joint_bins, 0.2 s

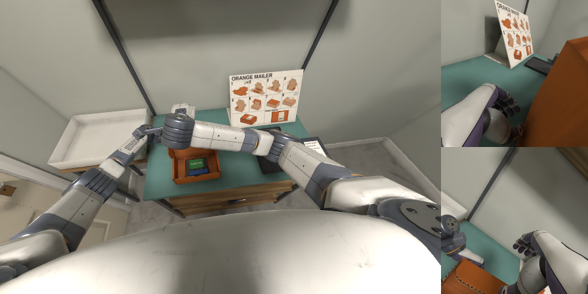R joints 52 6 -70 112 0 -105 69, 511 73 1143, 31 0 -95, 95 2 31, 73, tips 15 3 124, 21 91 125, 4 91 125, -12 92 121, -28 91 108. L joints 44 22 -54 44 114 -66 -37, 551 83 908, -54 -55 -64, -72 70 0, 19, tips 15 -30 124, 21 -64 125, 4 -64 126, -12 -65 121, -27 -67 109. Torso joints 871. Base. Head -9 57. Camera 118 -10 1569, 53 -8 -84, -15 -99 0

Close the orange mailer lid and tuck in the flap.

128 127 134 119 138 131 123 176 128 134 128 128 126 128 128 128 128 128 127 128 128 128 128 127 129 128 131 128 129 129 54 128 128 128 128 128 128 128 128 128 128 128 128 128 128 128 128 128 128 128 128 128
